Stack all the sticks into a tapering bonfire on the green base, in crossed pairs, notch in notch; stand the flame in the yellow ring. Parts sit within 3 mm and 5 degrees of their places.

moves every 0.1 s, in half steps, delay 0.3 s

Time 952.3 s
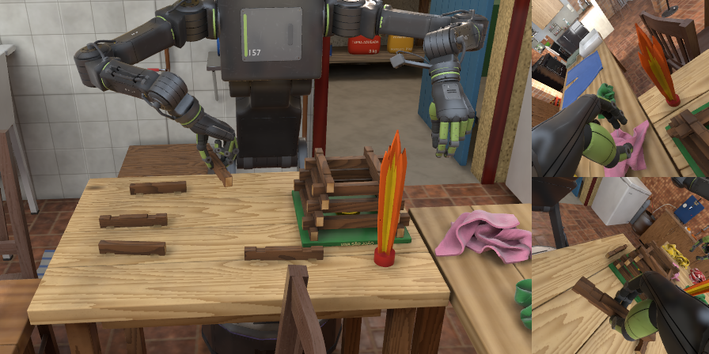C528 R471646547499600500593501537013t515532624i523561625m506560625r490543556l478542551e397599586 L593629529499600500493500600031t515476624i524431625m506430625r490460566l478460559e629589620

R576484490499538499500
R576484490500538500500
R574484489500538500500
R572486489499538499500
R570488490499538499500e550478475
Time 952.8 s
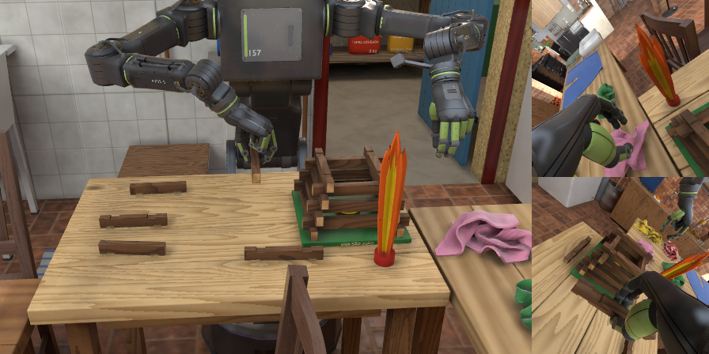C528 R493642543499600500600501502013t515532624i524561625m506560625r490543556l478542551e406596579 L593629529499600500493500600031t515476624i524431625m506430625r490460566l478460559e629589620

R567488491500538500500
R565488491500538500500
R562490491499538499500
R559490491499538499500
R556494494500538500500
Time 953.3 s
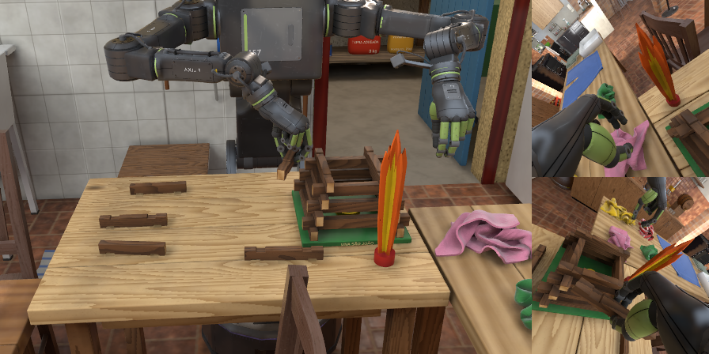C528 R514638539499600500594501467013t515532624i524561625m506560625r490543556l478542551e420590572 L593629529499600500493500600031t515476624i524431625m506430625r490460566l478460559e629589620

R554494494500538500500
R551494494499538499500
R546494493499538499500e568488493
R542496495500538500500e565486496
R537498495500538500500
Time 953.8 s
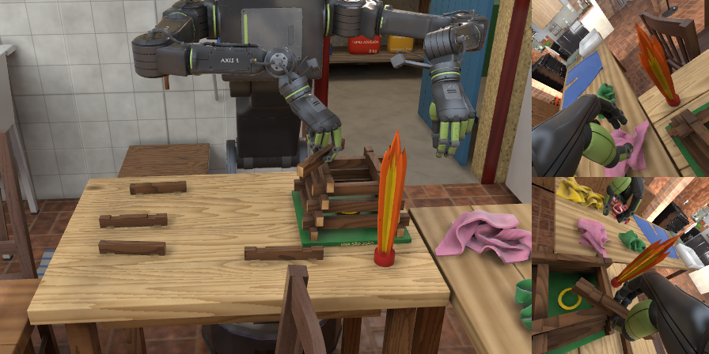C528 R530637536499600500577501436013t515532624i524561625m506560625r490543556l478542551e437588568 L593629529499600500493500600031t515476624i524431625m506430625r490460566l478460559e629589620

R532500497500538500500
R530502497499538499500
R524504497499538499500
R517506499500538500500
R513508501500536500500
